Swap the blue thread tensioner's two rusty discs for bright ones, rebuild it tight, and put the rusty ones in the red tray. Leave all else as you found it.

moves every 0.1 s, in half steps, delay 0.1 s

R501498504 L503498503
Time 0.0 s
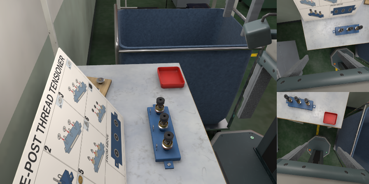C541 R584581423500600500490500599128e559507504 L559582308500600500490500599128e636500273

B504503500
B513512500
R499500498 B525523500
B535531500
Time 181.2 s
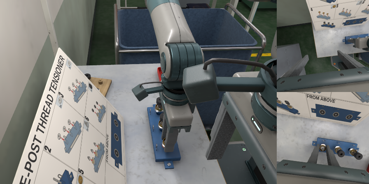C541 R527631344500600501490499599029e527549428 L538582285500600500490500599128e615500250

R503442501
R503444501
R503454501
R501472504
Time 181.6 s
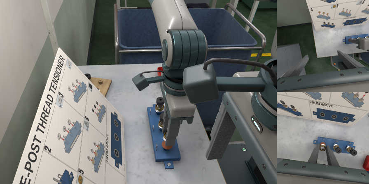C541 R527623344500600501490499599029e527544428 L538582285500600500490500599128e615500250

hold
hold
hold
hold
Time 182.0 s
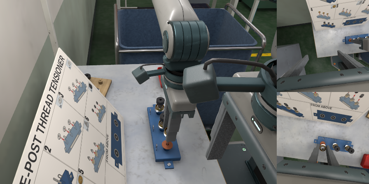C541 R527620344500600501490499599029e527543429 L538582285500600500490500599128e615500250

R499486509
R494476522498502501500
R480472547498504501500
R465474574500508500500e487482570
R447480599500510500500e484486590
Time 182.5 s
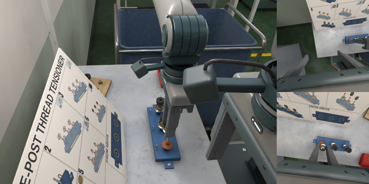C541 R526618347500600500491500600029e527541432 L538582285500600500490500599128e615500250

R431486614499512498500e485490603
R420492618500512500500
R414496618500512500500
R408498614502512499500
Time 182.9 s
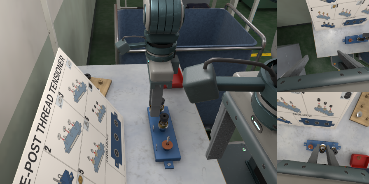C541 R516615363500600500497500600029e524539448 L538582285500600500490500599128e615500250

R402502610502512499500
R395506604500514500500
R391512599501514502500
R387518594501514502500
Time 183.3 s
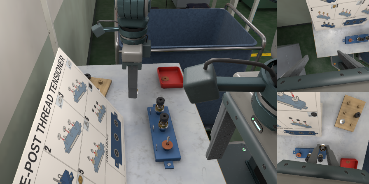C541 R501616381501600500503500600029e524540463 L538582285500600500490500599128e615500250

R386524586501512502500
R388530577501512502500
R395536566501510502500
R414546549501510502500
